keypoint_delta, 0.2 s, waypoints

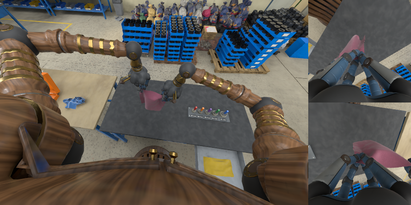R 78 636 405, -32 95 0, -58 -20 79, 1, tips 0 -8 180, 10 0 184, 0 13 181, -11 3 181. L -87 576 450, 4 100 -1, -99 4 14, 0, tips 0 6 182, 13 1 184, -1 -12 184, -12 -4 181. Base. Camera 1743, 0 86 50, 100 0 0

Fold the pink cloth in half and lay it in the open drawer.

R500492502510503502515506495t500517489i470500482m500474484r527497483 L498505499502500498502500504t500479489i469499480m501532481r526504484 B500500500
